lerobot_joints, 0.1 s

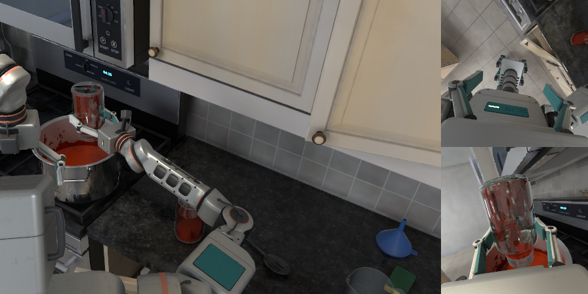R joints 78 38 -69 91 -155 22 -134, 798 -105 1242, 81 58 1, 58 -81 -7, 95. L joints 143 10 -88 82 -88 133 -149, 343 11 1368, 0 0 -100, 0 -100 0, 144. Torso joints 310. Camera -500 -203 2115, 77 -20 -60, -18 -98 10
{"right_j1.pos": 77.7, "right_j2.pos": 38.1, "right_j3.pos": -68.8, "right_j4.pos": 91.3, "right_j5.pos": -154.8, "right_j6.pos": 22.4, "right_j7.pos": -134.1, "right_grip.pos": 66, "left_j1.pos": 143.4, "left_j2.pos": 9.9, "left_j3.pos": -88.1, "left_j4.pos": 81.9, "left_j5.pos": -87.7, "left_j6.pos": 133.5, "left_j7.pos": -149.0, "left_grip.pos": 100, "t1.pos": 310.3}

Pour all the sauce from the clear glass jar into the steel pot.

{"right_j1.pos": 77.7, "right_j2.pos": 38.1, "right_j3.pos": -68.7, "right_j4.pos": 91.4, "right_j5.pos": -154.9, "right_j6.pos": 22.5, "right_j7.pos": -134.1, "right_grip.pos": 52, "left_j1.pos": 143.4, "left_j2.pos": 9.9, "left_j3.pos": -88.1, "left_j4.pos": 82.0, "left_j5.pos": -87.7, "left_j6.pos": 133.5, "left_j7.pos": -148.9, "left_grip.pos": 100, "t1.pos": 310.5}
